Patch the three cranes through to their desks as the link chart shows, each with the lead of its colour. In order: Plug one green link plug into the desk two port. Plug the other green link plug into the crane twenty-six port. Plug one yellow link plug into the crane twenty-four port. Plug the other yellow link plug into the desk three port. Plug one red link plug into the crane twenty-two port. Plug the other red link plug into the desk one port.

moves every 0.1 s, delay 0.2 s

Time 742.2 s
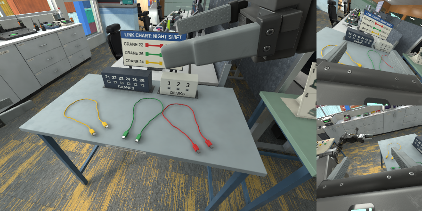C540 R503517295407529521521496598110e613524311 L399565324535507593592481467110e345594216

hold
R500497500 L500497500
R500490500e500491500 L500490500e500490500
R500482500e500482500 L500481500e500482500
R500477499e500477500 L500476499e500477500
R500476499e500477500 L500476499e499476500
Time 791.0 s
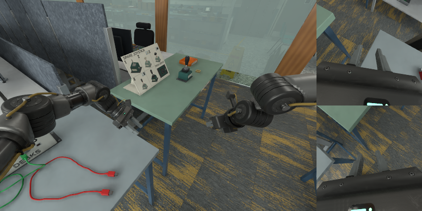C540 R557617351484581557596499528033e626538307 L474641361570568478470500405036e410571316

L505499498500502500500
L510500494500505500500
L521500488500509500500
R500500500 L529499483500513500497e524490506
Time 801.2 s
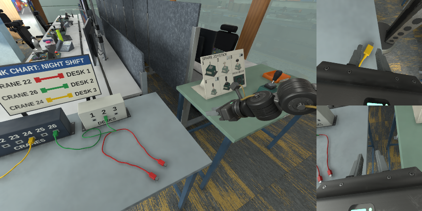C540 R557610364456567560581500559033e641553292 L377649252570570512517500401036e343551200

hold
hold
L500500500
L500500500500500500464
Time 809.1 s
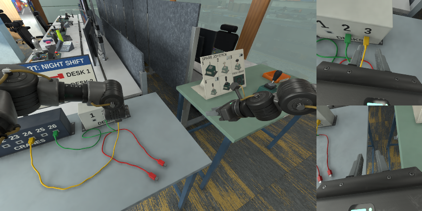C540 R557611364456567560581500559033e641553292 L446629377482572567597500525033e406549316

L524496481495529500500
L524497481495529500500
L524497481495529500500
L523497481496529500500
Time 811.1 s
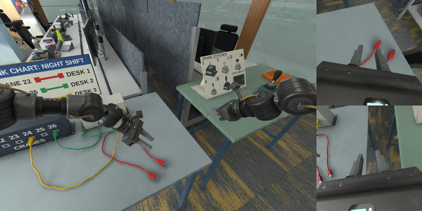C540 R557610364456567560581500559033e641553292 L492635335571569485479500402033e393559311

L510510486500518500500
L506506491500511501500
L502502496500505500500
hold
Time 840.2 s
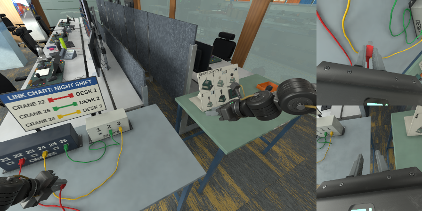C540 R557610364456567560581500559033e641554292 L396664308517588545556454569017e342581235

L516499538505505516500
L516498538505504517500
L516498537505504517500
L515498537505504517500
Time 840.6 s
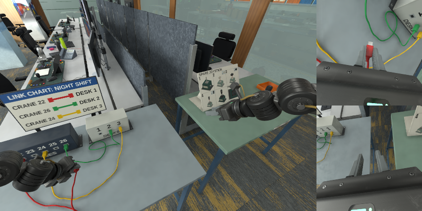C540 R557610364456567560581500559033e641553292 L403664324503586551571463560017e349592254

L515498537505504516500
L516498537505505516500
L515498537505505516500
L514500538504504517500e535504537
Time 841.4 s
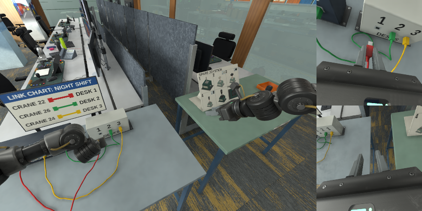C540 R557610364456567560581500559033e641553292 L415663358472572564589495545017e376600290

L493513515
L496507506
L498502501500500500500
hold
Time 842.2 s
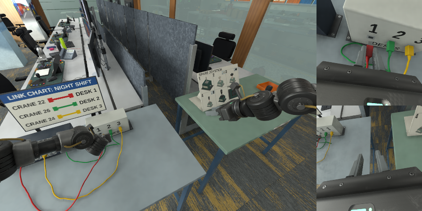C540 R557611364456567560581500559033e641554292 L413670370468568566590500544017e380597295

hold
hold
hold
L499500502
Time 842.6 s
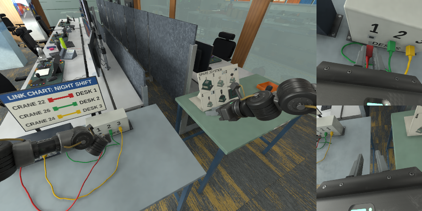C540 R557611364456567560581500559033e641554292 L413670370468568566590500544017e380597294

L498500504
L497500505
L497500506
L497500507500501500500
L497500507
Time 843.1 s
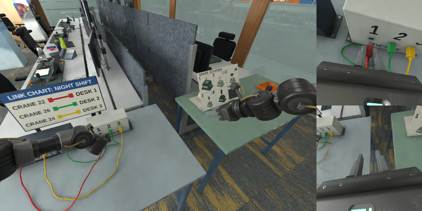C540 R557611364456567560581500559033e641554292 L412671371468568566590500544017e380596295

L496499508
L496500508
L495500510
L495500509
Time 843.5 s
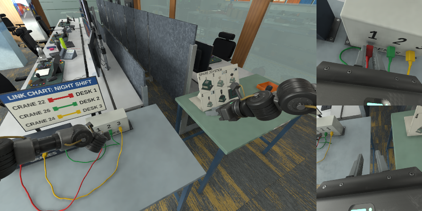C540 R557610364456567560581500559033e641554292 L411670375468568566590500543017e380595296

L495500509
hold
L498500503
L500500498
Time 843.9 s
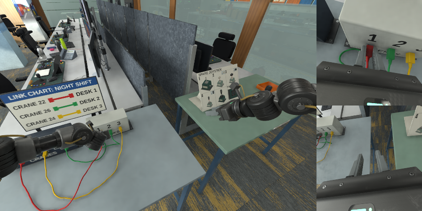C540 R557610364456567560581500559033e641554293 L410670377469569566590500543017e380595297

hold
L501500498
hold
hold
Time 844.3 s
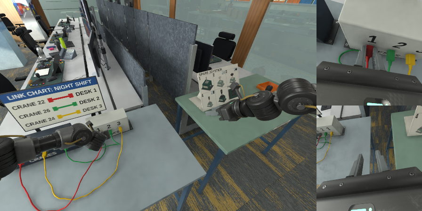C540 R557611364456567560581500559033e641553292 L410670376468568566590500543017e381595296

L501500498500500500516
hold
hold
hold
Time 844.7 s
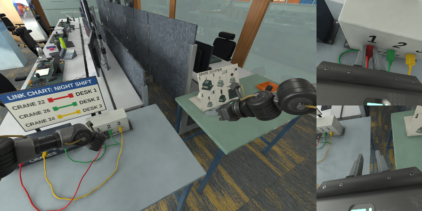C540 R557611364456567560581500559033e641553292 L410671376468568566590500543025e381595296

L500499499
L501496497
L503490493
L507480484499501500500
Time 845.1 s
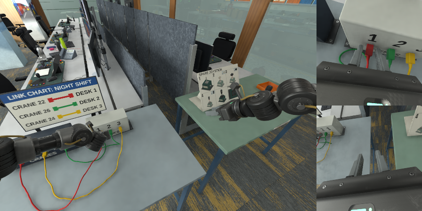C540 R557611364456567560581500559033e641554292 L411670375468568566590500543033e380595296

L510472476499503499500
L510471471498508499500
L508475467496512499500
L507480467494515498500
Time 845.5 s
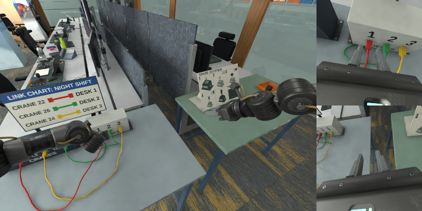C540 R557611364456567560581500559033e641554292 L414661368471569567592500540033e377594293

L506485469493516498500
L506487469493517499500
L507486469493517499500
L506486470494516499500
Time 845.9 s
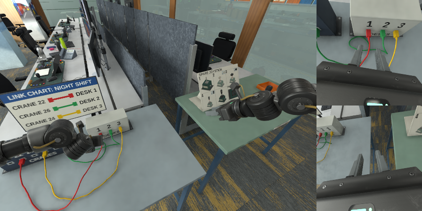C540 R557610364456567560581500559033e641554292 L417653354487575566598500519033e368590287

L505489474494514500500
L504492480495510500500
L502495488497506500500
L501498494
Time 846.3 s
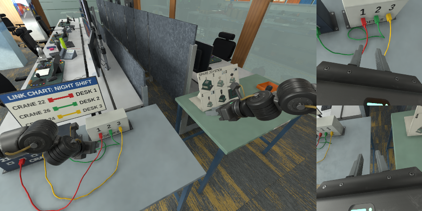C540 R557610364456567560581500559033e641554292 L420647342502580560600500496033e359583280

L501500498499501500500
hold
L500500500
hold
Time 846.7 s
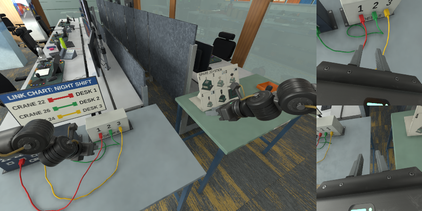C540 R557611364456567560581500559033e641554292 L420647340504581559600500493033e359583279

hold
hold
L500499501
hold
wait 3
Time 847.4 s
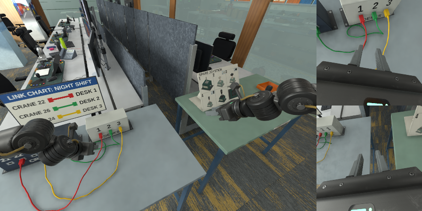C540 R557611364456567560581500559033e641554292 L420646340504581559600500493033e359583279

hold
hold
hold
hold
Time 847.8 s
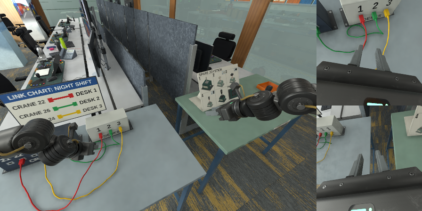C540 R557611364456567560581500559033e641554292 L420646340504581559600500493033e359583279

hold
hold
hold
hold
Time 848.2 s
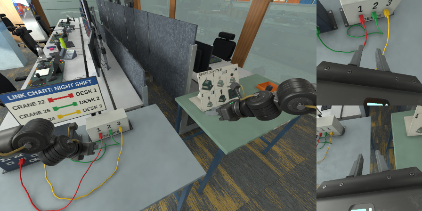C540 R557611364456567560581500559033e641554292 L420646340504581559600500493033e359583279

done
